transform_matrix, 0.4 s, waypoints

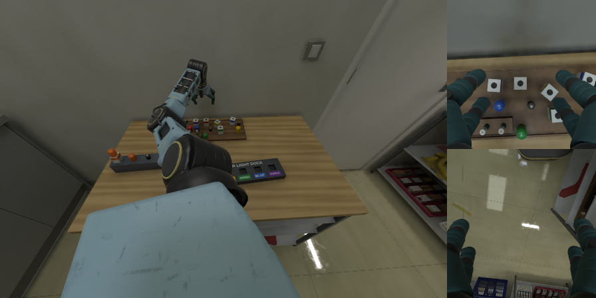R 411 -181 273, 0 0 -100, 0 100 0, 112, tips 19 -66 131, 19 66 131, -19 66 131, -19 -66 131. L 179 848 191, 13 45 -88, 96 -27 0, 77, tips 19 45 131, 19 -47 131, -19 -47 131, -19 47 131. Base. Head 74 47. Camera 74 78 618, 18 65 -74, 96 -27 0
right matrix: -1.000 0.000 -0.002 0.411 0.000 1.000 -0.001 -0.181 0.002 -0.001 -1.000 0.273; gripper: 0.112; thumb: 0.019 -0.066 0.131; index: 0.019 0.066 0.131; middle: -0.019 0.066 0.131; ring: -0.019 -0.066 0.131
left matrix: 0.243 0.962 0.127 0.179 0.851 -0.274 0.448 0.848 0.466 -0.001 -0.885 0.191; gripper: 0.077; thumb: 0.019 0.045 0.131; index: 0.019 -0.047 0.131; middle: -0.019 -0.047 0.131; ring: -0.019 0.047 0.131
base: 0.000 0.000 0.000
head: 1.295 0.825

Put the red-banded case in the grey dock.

right matrix: -1.000 0.000 -0.001 0.411 0.000 1.000 0.000 -0.181 0.001 0.000 -1.000 0.274
left matrix: 0.246 0.961 0.127 0.180 0.848 -0.276 0.452 0.858 0.469 -0.003 -0.883 0.175; gripper: 0.048; thumb: 0.019 0.034 0.131; index: 0.019 -0.030 0.132; middle: -0.019 -0.030 0.132; ring: -0.019 0.030 0.131
base: 0.000 0.000 -0.001
head: 1.292 0.824
